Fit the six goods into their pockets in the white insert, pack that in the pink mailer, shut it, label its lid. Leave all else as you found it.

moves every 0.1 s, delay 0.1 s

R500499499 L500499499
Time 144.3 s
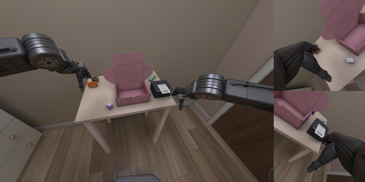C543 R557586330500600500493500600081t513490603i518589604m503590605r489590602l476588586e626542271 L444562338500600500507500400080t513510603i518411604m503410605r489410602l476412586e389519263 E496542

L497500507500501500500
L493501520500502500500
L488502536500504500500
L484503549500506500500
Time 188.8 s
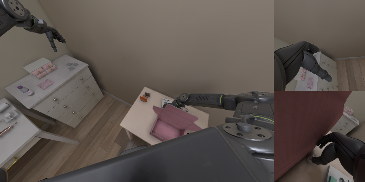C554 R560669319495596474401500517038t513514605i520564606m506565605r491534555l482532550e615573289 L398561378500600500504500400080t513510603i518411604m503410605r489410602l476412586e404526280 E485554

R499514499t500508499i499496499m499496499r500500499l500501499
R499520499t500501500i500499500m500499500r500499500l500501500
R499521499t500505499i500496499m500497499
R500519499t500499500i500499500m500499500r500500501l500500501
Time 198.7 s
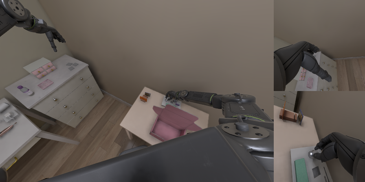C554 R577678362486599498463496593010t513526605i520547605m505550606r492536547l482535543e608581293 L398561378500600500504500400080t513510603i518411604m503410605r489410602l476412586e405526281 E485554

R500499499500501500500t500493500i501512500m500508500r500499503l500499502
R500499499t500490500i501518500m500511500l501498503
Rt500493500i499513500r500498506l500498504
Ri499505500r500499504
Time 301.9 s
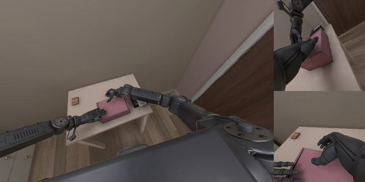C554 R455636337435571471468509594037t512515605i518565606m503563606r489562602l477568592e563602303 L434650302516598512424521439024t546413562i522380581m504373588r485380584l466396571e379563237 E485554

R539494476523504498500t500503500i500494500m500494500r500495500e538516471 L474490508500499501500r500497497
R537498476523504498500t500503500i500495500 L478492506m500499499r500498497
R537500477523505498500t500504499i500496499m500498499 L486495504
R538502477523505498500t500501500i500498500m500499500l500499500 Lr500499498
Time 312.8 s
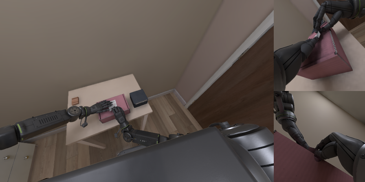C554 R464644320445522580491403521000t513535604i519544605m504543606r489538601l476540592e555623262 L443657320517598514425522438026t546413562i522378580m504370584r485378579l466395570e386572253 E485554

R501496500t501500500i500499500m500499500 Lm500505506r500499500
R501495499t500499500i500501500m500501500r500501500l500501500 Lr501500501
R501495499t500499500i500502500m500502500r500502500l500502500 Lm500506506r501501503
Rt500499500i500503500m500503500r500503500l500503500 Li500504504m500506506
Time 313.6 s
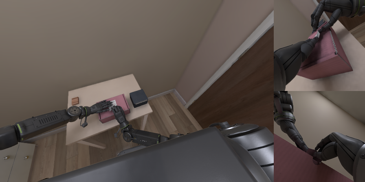C554 R464642320445522580491403521008t513528605i519548606m504549606r489543601l477545592e556623262 L443657320517597514425522438025t546413562i523379581m504370584r485378581l466395570e386572253 E485554

Ri499502500r500506501l500505500 Lr500500499
Rt499499500r500503500
R502499498t499495500i499505500m500505500r500506500l500506500 Li500504504
R506496493t499489500i500511500m500510500r500510500l500510500 Lm499505505r500500498
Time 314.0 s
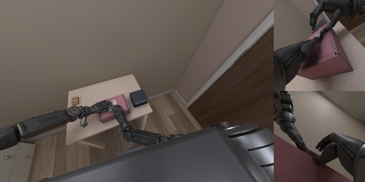C554 R464642320445522580491403521019t513521604i518553606m504553606r489552602l476554592e556623262 L443657320517597515424523439025t546413562i523380582m504371585r485379583l466395570e386572253 E485554

R511493486t499482499i500515500m500515500r500515500l499514500 Lr500500498
R517490478t499477498i500517500m500516500r500513501l500516499 Li500503502r499500497
R523488472t499472496i500517499m500517499r500518500l500516498 L500501500m498506506
R531487471t500473495i500512500m500513500r500514500l501511497e536497478 L499496501497499503500i497502502m496506506r498502499
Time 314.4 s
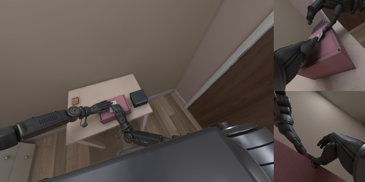C554 R467639316445522580492403521052t513506605i518571606m503571606r489569603l476572592e562623259 L443657320517597515424523440024t546413562i525381582m509371585r486378582l466395570e386573253 E485554

R538484475t500478495i500507500m500507500r500509499 L499489502496498503500m492506507r499500499
R544482484t499482495 L499482502i496501502m491506506r500498500
R546481494t498489496l501500500 L501479497i498499499m492505505
R542482498t498496498 L505479488i500498498m497500500r500500502
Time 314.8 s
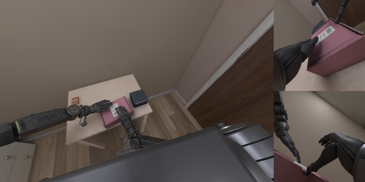C554 R477635309445522580491403521081t514486602i518581606m503580606r489581602l477580589e572621254 L443654320515598513424520439021t546413562i522382584m504375590r485378580l466395570e386568255 E485554

R533485499t500509503l500499501 L510484477i501498498m501495496
R520490499t500514504 L513492470m503495495
Rt500513504l499501500 L513501469m502497496r500500499
Rt500508502 L510510477
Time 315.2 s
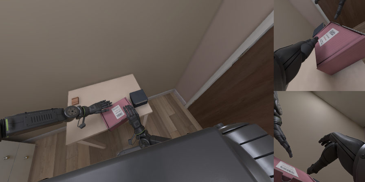C554 R489630309445523580491403521078t512490603i518581606m503580606r489581602l477580590e584617253 L445649314514598512424519438024t546413562i522380582m502372587r485378582l466395570e383560256 E485554

L505517486m500501500r501500500
L503520493m500498497
L501520496r500501501
L501517498
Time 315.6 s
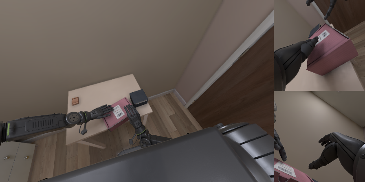C554 R489630309445522580491403521071t512497605i518581606m503580606r489581602l476581589e585617253 L447653308515598511424519438022t546413562i522380582m503375591r486378581l466395570e384562255 E485554

L500514498m500498497
L500510499m501500499
L500505499m501503503
L501496500i500501501m501503503
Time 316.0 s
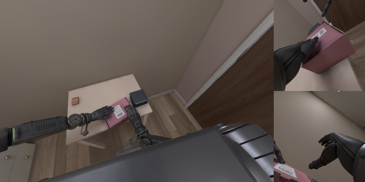C554 R489630309445522580491403521071t512497605i518581606m503580606r489581602l476581589e585617254 L447657308516598513424520438026t546413562i522379580m503369583r485377580l466395570e384568252 E485554

L501487500m501503502r500501502
L500477500m502504503r500501502
L494472497m502501499
L481471492m500500499
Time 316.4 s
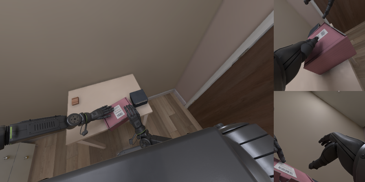C554 R489630309445522580491403521071t512497605i518581606m503580606r489581602l476581589e585617253 L447652308515598512424519438023t546413562i522380581m504374589r485378582l466395570e383561254 E485554

L468475486m499500499r500500499
L459480482e484493449
L453483480m500496495r500500499
L451485479
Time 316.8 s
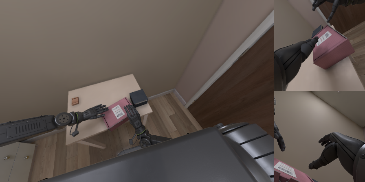C554 R489630309445522580492403521071t512497605i518581606m503580606r489581602l476581589e585617253 L438645305515598512424519438022t546413562i522380581m504376592r485379582l466395570e379557244 E485554

R501500500 L452486479
L457488481
L467490485
L480494491
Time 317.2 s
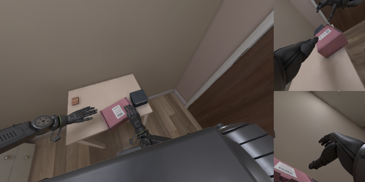C554 R489630309445522580491403521071t512497605i518581606m503580606r489581602l476581589e585617254 L423641298515598512424519438023t546413562i522380581m504374589r485379582l466395570e376556227 E485554

hold
hold
hold
hold
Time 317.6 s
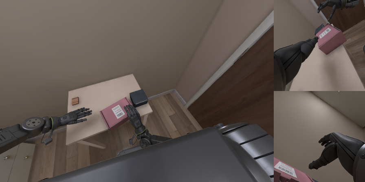C554 R489630309445522580491403521071t512497605i518581606m503580606r489581602l476581589e585617253 L417639296515598511424519438023t546413562i522380581m504374589r485379582l466395570e376555223 E485554

hold
hold
R502500499
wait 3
L512502500501501500500
L523504500501501499500
R501500499 L536507499
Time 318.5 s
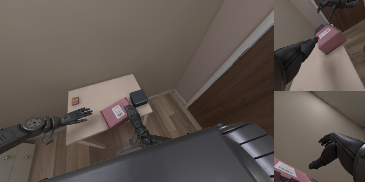C554 R490630309445522580491403521071t512497605i518581606m503580606r489581602l476581589e585617254 L419640296515598512424519438023t546413562i522380581m504374589r485379582l466395570e376555223 E485554

L543508499502501498500
L547509500502501498500
L548509499502501498500
L549509499502501498500
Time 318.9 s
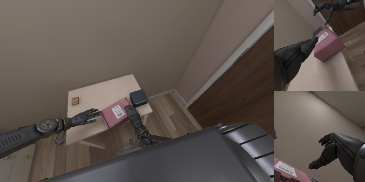C554 R490630309445522580491403521071t512497605i518581606m503580606r489581602l476581589e585617253 L433643296517598513424521439023t546413562i522380581m504374589r485379582l466395570e377558228 E485554

L548509500502501498500
L546510501502501498500e509508540
L543512502502501498500e511510539
L535515505
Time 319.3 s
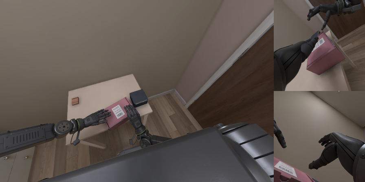C554 R490630309445522580491403521071t512497605i518581606m503580606r489581602l476581589e585617253 L448646297519597515424525440023t546413562i522380581m504374589r485379582l466395570e379560241 E485554

L527517508
L520518509
L515518508
L510517505
